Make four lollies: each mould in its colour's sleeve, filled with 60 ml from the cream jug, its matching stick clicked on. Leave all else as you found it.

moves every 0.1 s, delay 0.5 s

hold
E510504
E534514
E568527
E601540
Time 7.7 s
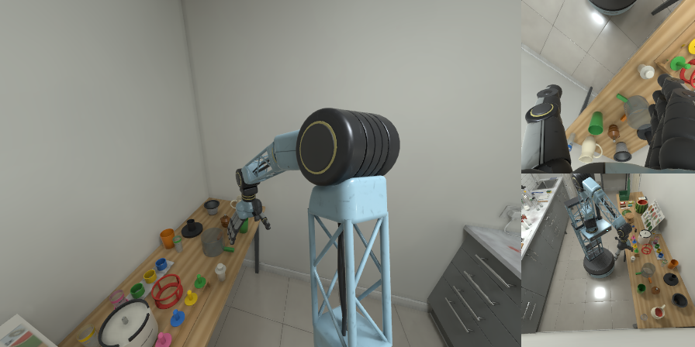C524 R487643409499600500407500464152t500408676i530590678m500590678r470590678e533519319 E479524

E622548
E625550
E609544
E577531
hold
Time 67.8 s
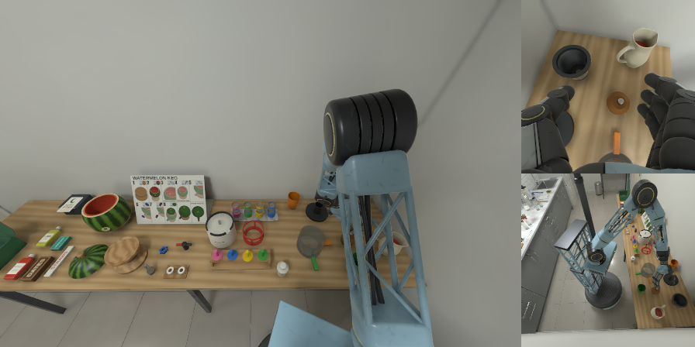C541 R618684380569572504506500400115t500430676i530568678m500568678r470568678e544535320 E522541

R552502488497530495500e537538527
R554504487497524496500
R550508487498517497500
R538514489499509498500e536521508
R523514493499503499500e528513503
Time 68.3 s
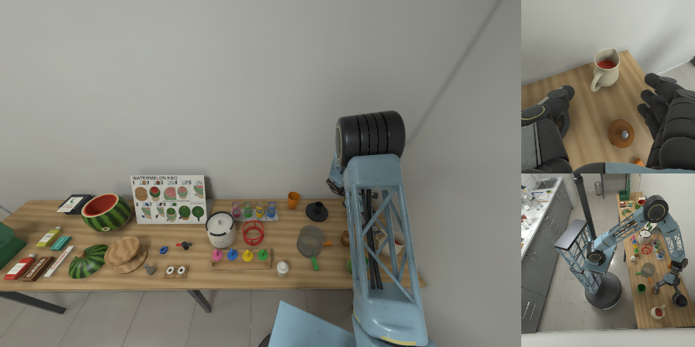C541 R640685374566564460449499414115t500430676i530568678m500568678r470568678e558549335 E522541

R510509497e515505500
hold
hold
hold
R501510498500501500500
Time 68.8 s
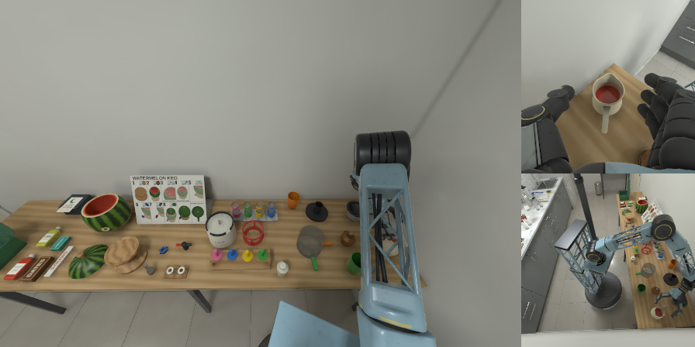C541 R663689368552559438423500436115t500430676i530568678m500568678r470568678e577565345 E522541

R501521496500502500500
R502531495500502500500
R502533495500502500500
R502533494501502500500
R502531494501502500500t500503500i500499500m500498500r500498500
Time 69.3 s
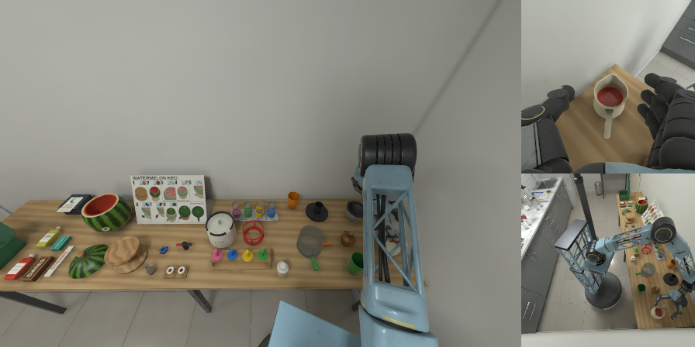C541 R664691367552559438424500435115t500430676i530568678m500568678r470568678e581567345 E522541

R503526493500502500500t500506500i500495500m500495500r500495500
R504522494m500495500
R504519494t500499500i500501500m500499500r500499500
R504516495t500506500i500497500m500497500r500497500
R502510496t500498500i500499500m500499500r500499500
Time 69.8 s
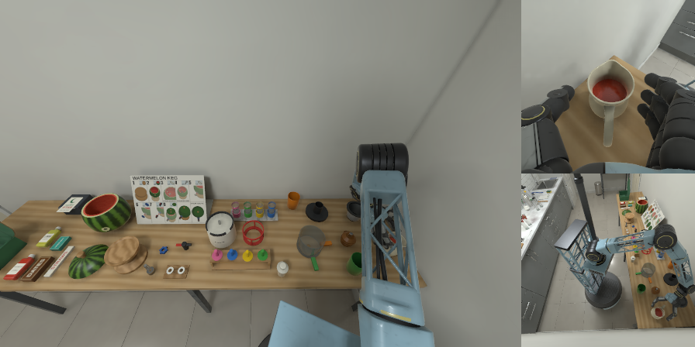C541 R665706365550559436421500439115t500430676i530568678m500568678r470568678e585576349 E522541

Rt500501500i500498500r500499500
Rt500507500i500496500m500495500r500495500
Rt500501500i500499500m500498500r500498500
Rt500502500i500496500m500496500r500496500
Rt500504500i500494500m500494500r500494500
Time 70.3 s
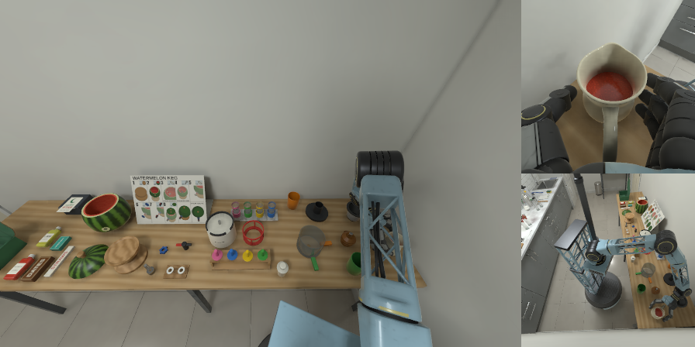C541 R667717362549558435420500440105t500435676i530564678m500563678r470563678e588584352 E522541

Rt500508500i500491500m500491500r500491500
Rt500510500i500489500m500489500r500489500
Rt500509499i500489500m500495500r500489500
Rt500501500i500489500m500501500r500489500
Rt500501500i500499500m500496500r500499500
Rt500513499i500496499m500490499r500495499
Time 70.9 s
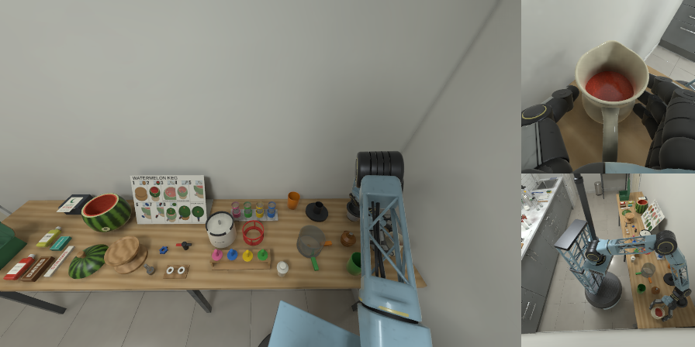C541 R667717362549559435420500440097t500438676i530559678m500558678r470558678e588585352 E522541

Rt500525497i500492499m500485499r500489499
Rt500527496i500490498m500485499r500487498
Rt500530495i500487498m500480498r500482498
Rt500530495i500487498m500479498
hold
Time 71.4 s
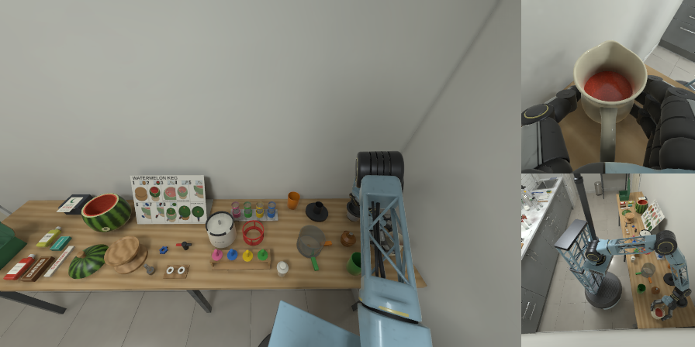C541 R667717362549559435420500440086t500444676i530545678m500553678r470547678e588585352 E522541

hold
R500490501
R498478501500499500500
R492465502500496500500
R483458503500492500500
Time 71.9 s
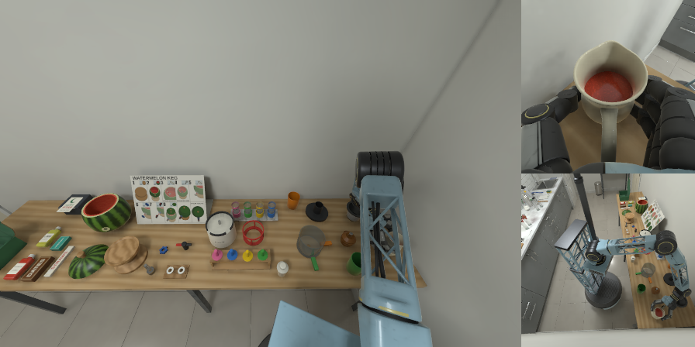C541 R667717362549559435420500440082t500446676i530543677m500552678r470547678e588585352 E522541

R473459506500486500500
R467465507500482500500
R465475507500480500500
R467481507500480500500
R468485506500480500500
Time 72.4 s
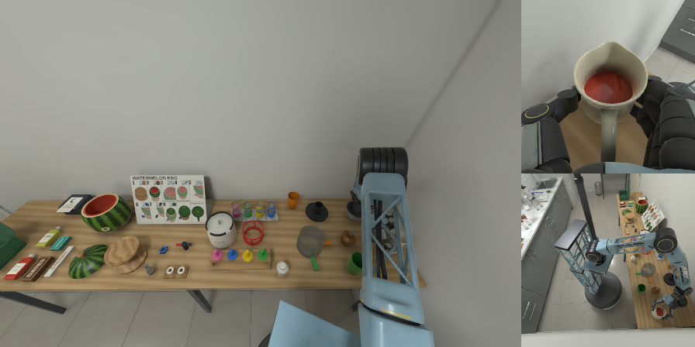C541 R666710362550559436422500438082t500446676i530542677m500552678r470547678e586578350 E522541

R467487506499480500500
R466489506499481500500
R466490506500481500500e465481485
R467491506500480500500
R466491506500480500500
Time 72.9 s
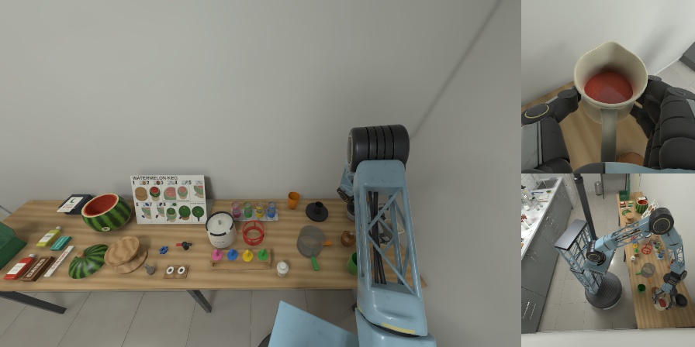C541 R651694365567559455444500417082t500446676i530542677m500552678r470547678e569558342 E522541

R467493506500480500500
R467493506500480500500
R467494505500480500500
R466495506500480501500
R467495506500479501500
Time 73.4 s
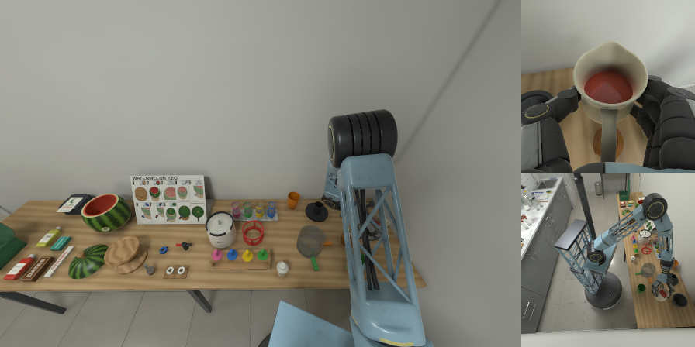C541 R634689369579559481477500403082t500446676i530542677m500552678r470547678e552548334 E522541

R467495506500479500500
R467496505500480500500
R467497506500480500500
R468497506500480500500
R468497506500480500500e495492488
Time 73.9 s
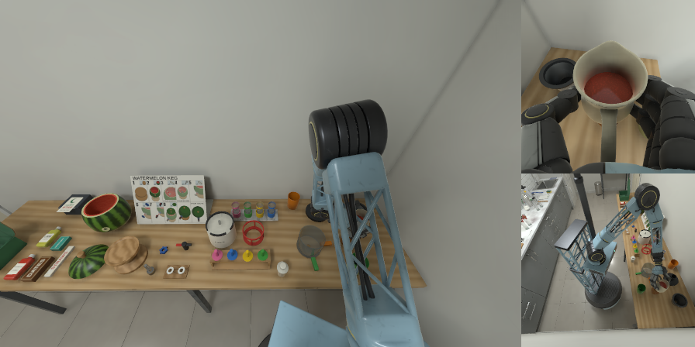C541 R618687373580559510513500401082t500446676i530542677m500552678r470547678e539541325 E522541

R468498506500479501500e499492489
R469498506499479502500e504492489
R470497506498480503500
R471497507496481505500
R472497506494481506500
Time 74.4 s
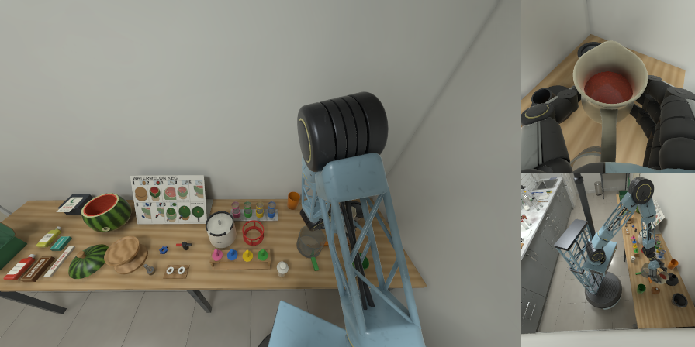C541 R601685377571559538547500412082t500446676i530542677m500552678r470547678e532535318 E522541

R474497507493482506500
R474497507493482506500
R473498507492482506500
R473497507492481506500
R474497507491481505500
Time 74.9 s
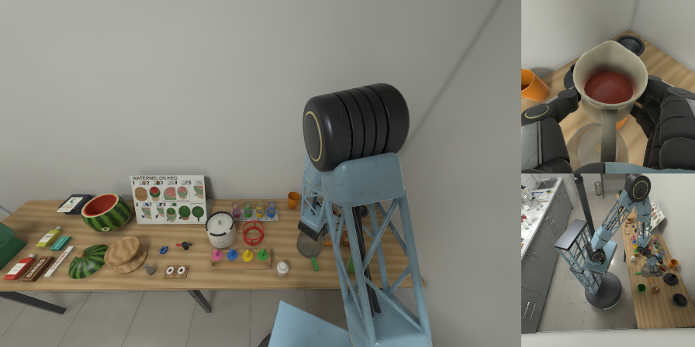C541 R584685381552563559575500434082t500446676i530542677m500552678r470547678e535530312 E522541

R474498508491482504500
R473499509491482504500
R473499509491481504500
R474499509491481503500
R474500509491481502500
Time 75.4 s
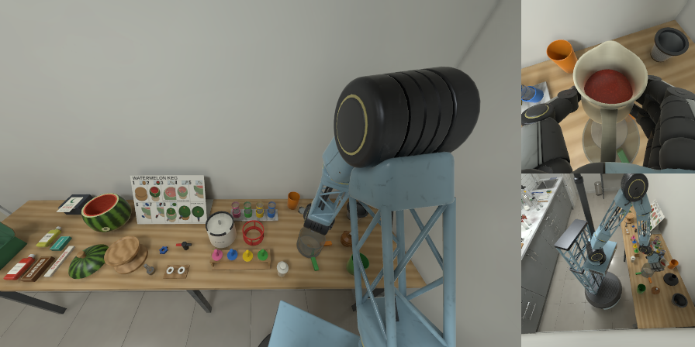C541 R569685384525574562592501461082t500446676i530542677m500552678r470547678e545524305 E522541

R472501509490482501500
R473502510490482501500
R472503510491482500500
R469506511492481500500
R464510511493481500500
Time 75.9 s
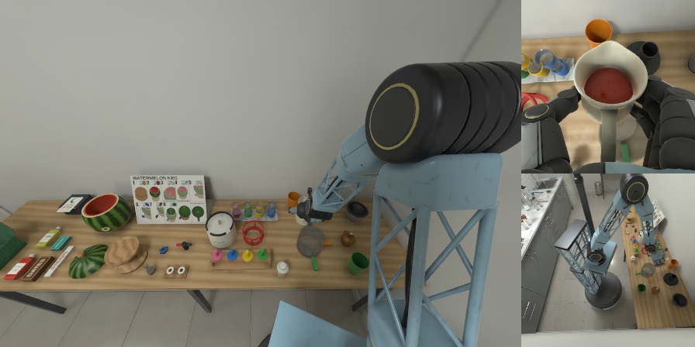C541 R555685388502584553600502493082t500446676i530542677m500552678r470547678e555522303 E522541

R463517511495484500500
R466524509498488500500
R476525505499493500500
R488521503
R497511500
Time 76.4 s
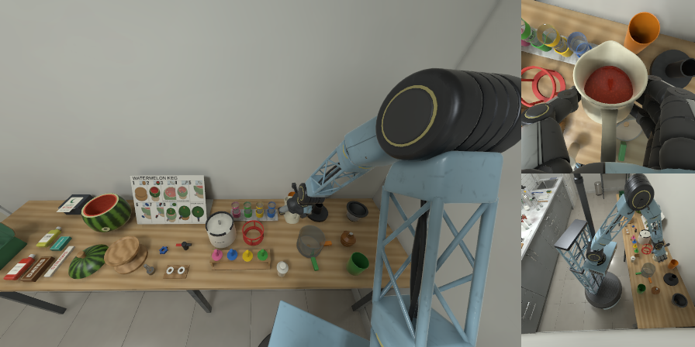C541 R540688392488592537597503525082t500446676i530542677m500552678r470547678e563525309 E522541

R500503500
hold
hold
hold
hold
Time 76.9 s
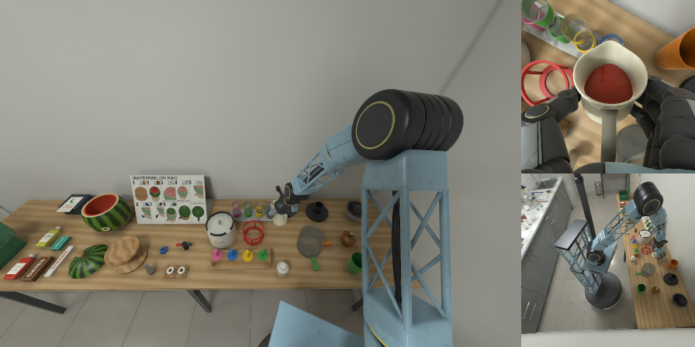C541 R525700396482594529591504542082t500446676i530542677m500552678r470547678e561535321 E522541

hold
hold
hold
hold
hold
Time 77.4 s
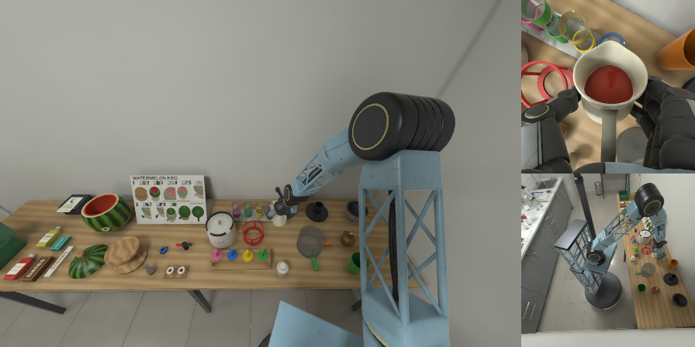C541 R525701396482594530591504541082t500446676i530542677m500552678r470547678e560536323 E522541

R501498499500499500500
hold
hold
R500498500
hold
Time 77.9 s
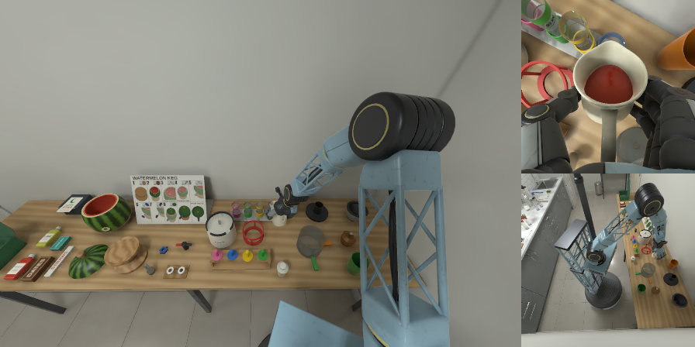C541 R525701396482594530591504541082t500446676i530542677m500552678r470547678e560536323 E522541

hold
hold
hold
hold
hold
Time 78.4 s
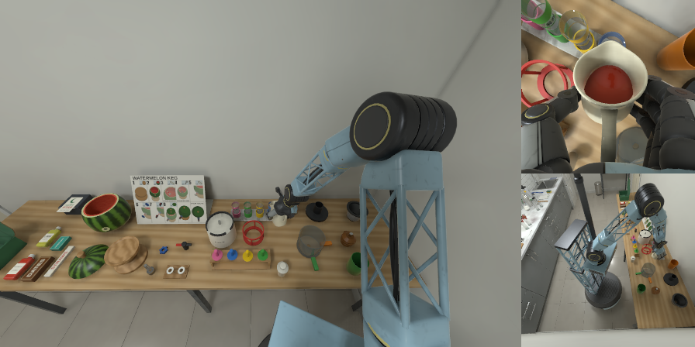C541 R525701396482594529591504542082t500446676i530542677m500552678r470547678e561536323 E522541

hold
hold
R500501499497501496500e484501501
R501503499494501492500
R499501500492501491500
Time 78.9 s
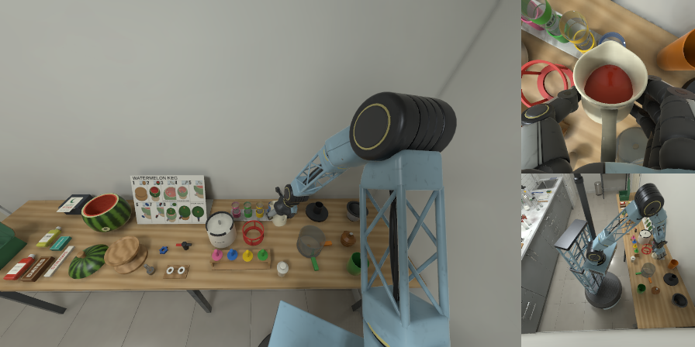C541 R525701396482594529591504542082t500446676i530542677m500552678r470547678e561536323 E522541

R500497500491501493500
R501494500491500495500
R501494500491500496500
R499494500490500496500
R500494500490500495500
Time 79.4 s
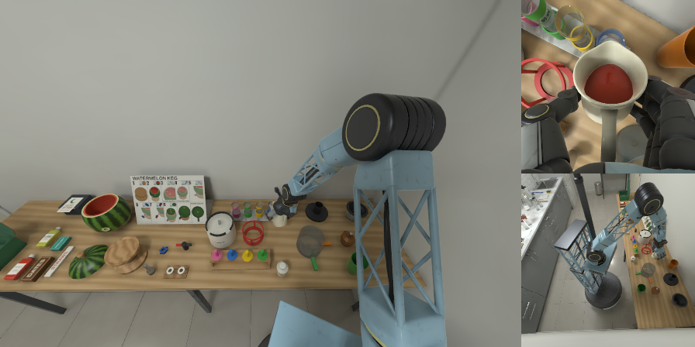C541 R525702396487596526591501542082t500446676i530542677m500552678r470547678e555537323 E522541

R500494500491500495500
R500494500491500496500
R500493501491500496500
R500493502491500496500
R499495501494500497500
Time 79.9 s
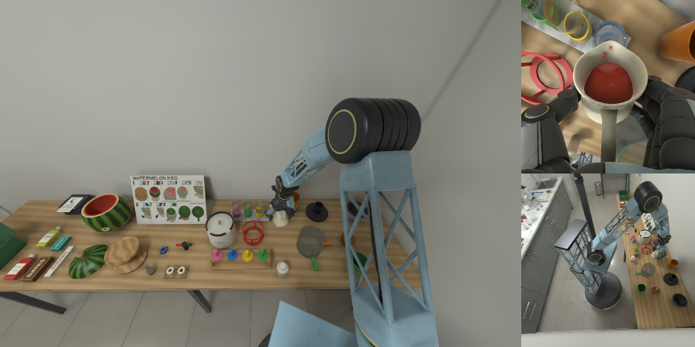C541 R526701396496599510591500541082t500446676i530542677m500552678r470547678e549538324 E522541

hold
hold
hold
hold
hold
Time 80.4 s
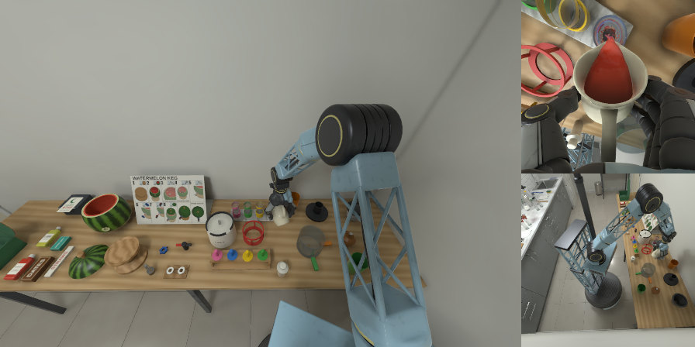C541 R526698396504600494591499541082t500446676i530542677m500552678r470547678e546542328 E522541

hold
hold
hold
hold
hold
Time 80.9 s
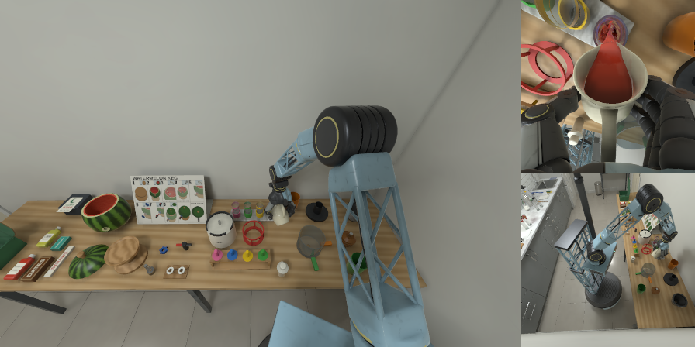C541 R526698396505600492591499541082t500446676i530542677m500552678r470547678e545543328 E522541

hold
hold
hold
hold
hold
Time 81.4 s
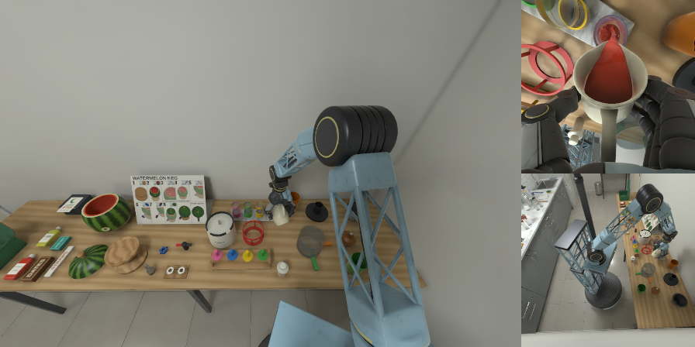C541 R526698396505600492591499541082t500446676i530542677m500552678r470547678e545543328 E522541

hold
R501502499506500503500
R501505498512500506500
R502506497516500507500
R501504498515500507500
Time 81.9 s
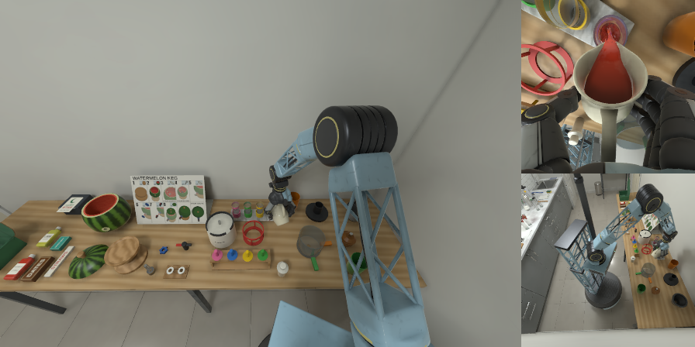C541 R526698396505600492591499541082t500446676i530542677m500552678r470547678e545543328 E522541

R500502499510500504500
R501499500504500502500
hold
hold
R500499499
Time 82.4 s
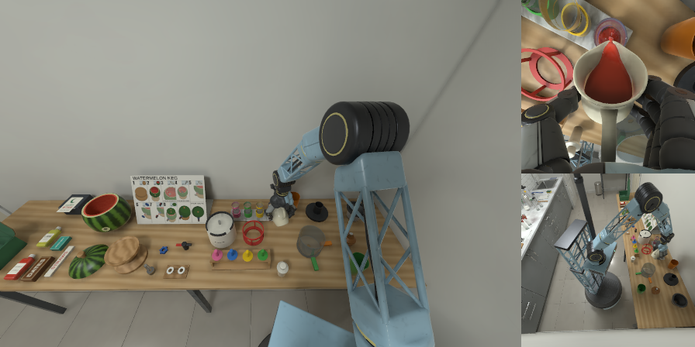C541 R526700396498600505591499541082t500446676i530542677m500552678r470547678e547539326 E522541

hold
hold
hold
hold
hold
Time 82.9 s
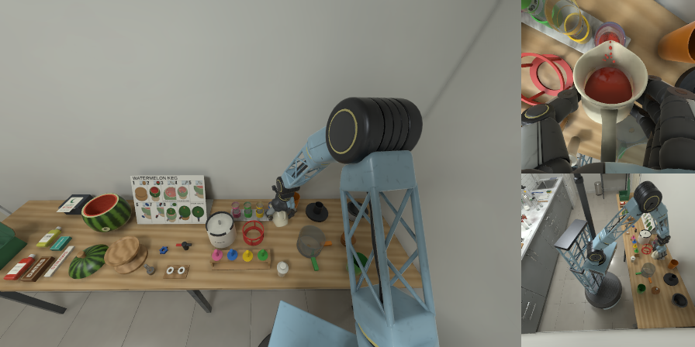C541 R526701396494599514591500541082t500446676i530542677m500552678r470547678e549538324 E522541

hold
hold
hold
hold
hold
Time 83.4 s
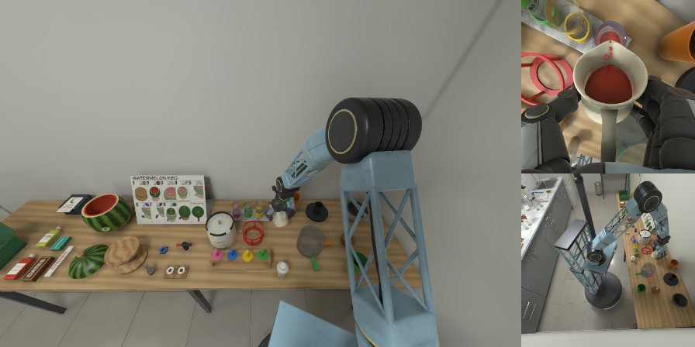C541 R526701396494599514591500541082t500446676i530542677m500552678r470547678e550538324 E522541

hold
hold
hold
R495495500500499500500
R489492499500498500500
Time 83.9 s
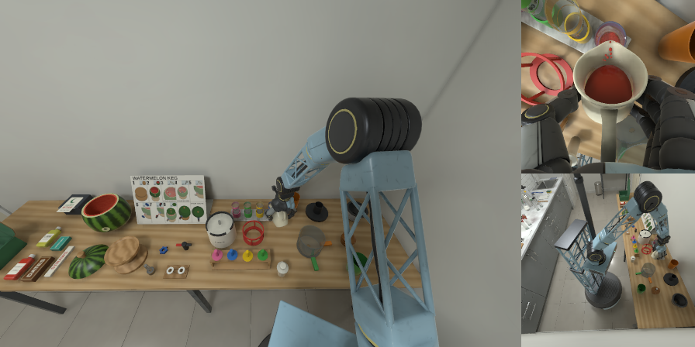C541 R526701396494599514591500541082t500446676i530542677m500552678r470547678e550538324 E522541

R481489499500497500500
R476487500500497500500
R472488501500496500500
R472492501500496500500
R478496500500496500500e493502500
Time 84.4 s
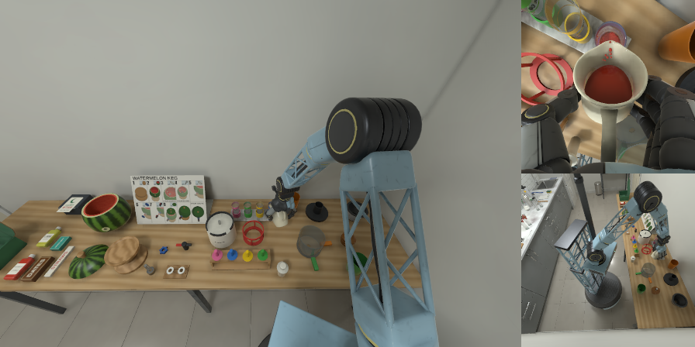C541 R525701396494599514591500541082t500446676i530542677m500552678r470547678e549538324 E522541

R485497500499498500500e496503501
R493497500497499498500e496504503
R498497500494500496500e494506506
R500498500492500495500
R500498501491500496500
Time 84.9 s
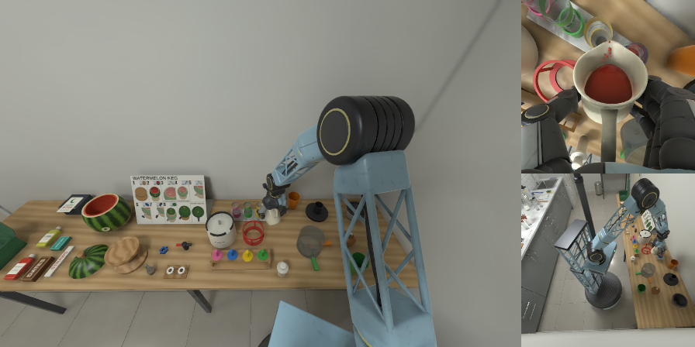C541 R513697396493599513588499547082t500446676i530542677m500552678r470547678e544536322 E522541

R500497501491500496500
R500497501491500495500
R500497501491500495500
R499497501491500495500
R499496502492500495500
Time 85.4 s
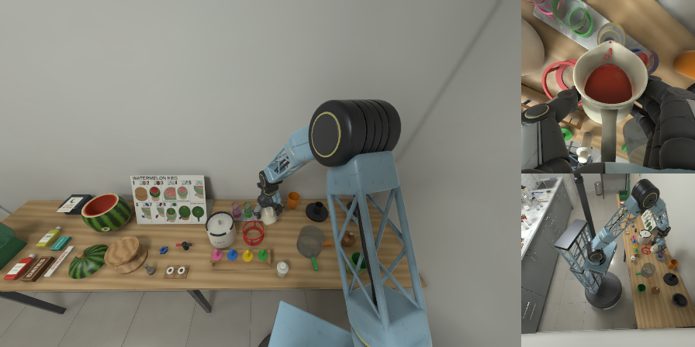C541 R509696396498600506587499549082t500446676i530542677m500552678r470547678e541539323 E522541

R499496502492499495500
hold
R500498501498500499500
hold
hold
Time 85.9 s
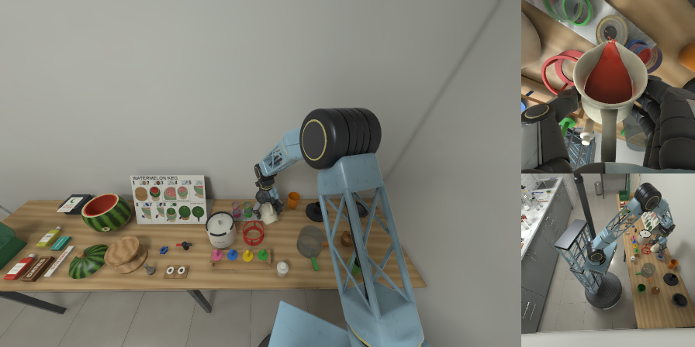C541 R509695396506599490587500549082t500446676i530542677m500552678r470547678e538544328 E522541

hold
hold
hold
hold
hold
